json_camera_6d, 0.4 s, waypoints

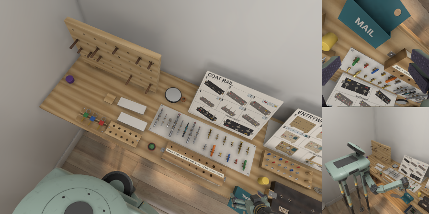R 413 430 925, 1 1 100, -98 20 1, 120. Base. Camera 1100, 7 -40 -92
{"arm": {"position": [0.413, 0.430, 0.925], "rotation": [0.196, 0.980, -0.013, -0.981, 0.196, 0.006], "gripper": 0.120}, "base": [0.000, 0.000, 0.000]}

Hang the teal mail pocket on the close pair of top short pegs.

{"arm": {"position": [0.422, 0.464, 0.938], "rotation": [-0.219, 0.969, 0.112, -0.965, -0.232, 0.122], "gripper": 0.120}, "base": [0.000, 0.000, 0.000]}
